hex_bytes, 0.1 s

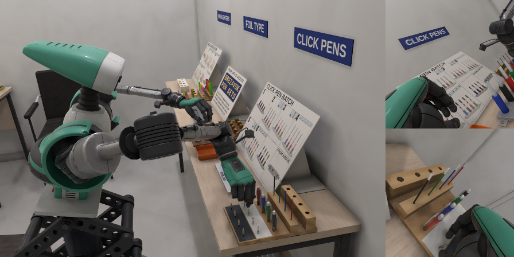R 108 606 823, -1 100 -1, 46 -1 -89, 10, tips 15 30 124, 16 65 126, 6 43 74, -10 40 66, -21 39 60. L 8 507 1245, 51 74 -44, -63 67 39, 8, tips 15 -35 125, 21 -58 125, 4 -59 126, -12 -59 122, -28 -61 110. Base. Camera 1446, -3 40 92, 100 8 0

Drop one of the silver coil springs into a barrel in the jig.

801802804800800800EAD800800800800800800800800800800800800800800800800800800800800800E9E800800800800800800800800800800800800800800800800800800
